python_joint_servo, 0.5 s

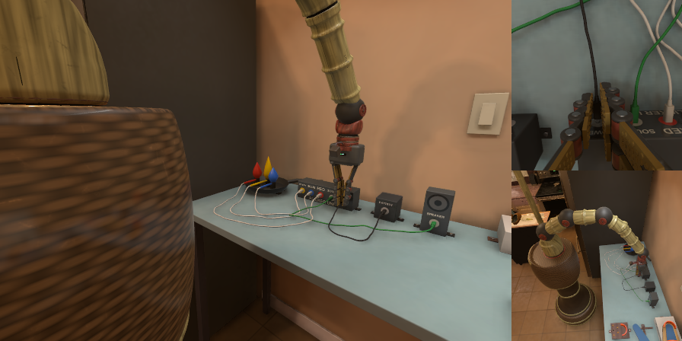R joints 19 60 16 68 0 35 -11, 689 -232 46, -1 0 -100, 15 99 0, 9. Torso joints 347. Base. Camera -72 -387 322, 82 52 -24, 54 -84 0
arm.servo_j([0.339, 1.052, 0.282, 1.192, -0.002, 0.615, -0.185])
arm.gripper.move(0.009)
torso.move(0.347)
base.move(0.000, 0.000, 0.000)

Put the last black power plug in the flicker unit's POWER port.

arm.servo_j([0.336, 1.072, 0.269, 1.157, 0.010, 0.611, -0.190])
arm.gripper.move(0.000)
